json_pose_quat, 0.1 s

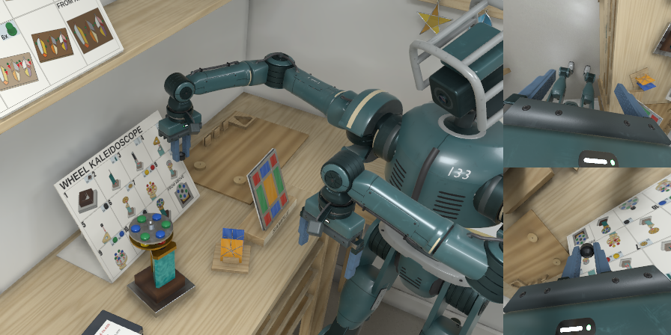R 330 -605 228, -1 0 -100, 100 0 -1, 24. L 415 -31 339, 0 0 -100, 0 -100 0, 110. Base. Camera 1119 415 1145, -58 -55 -60, -72 69 6
{"right": {"position": [0.330, -0.605, 0.228], "rotation": [0.003, -0.705, -0.709, 0.002], "gripper": 0.024}, "left": {"position": [0.415, -0.031, 0.339], "rotation": [0.000, -1.000, 0.000, -0.001], "gripper": 0.110}, "base": [0.000, 0.000, 0.000]}

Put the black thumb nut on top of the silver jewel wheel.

{"right": {"position": [0.381, -0.570, 0.235], "rotation": [-0.002, -0.597, -0.802, 0.002], "gripper": 0.000}, "left": {"rotation": [0.000, -1.000, 0.000, 0.000]}}
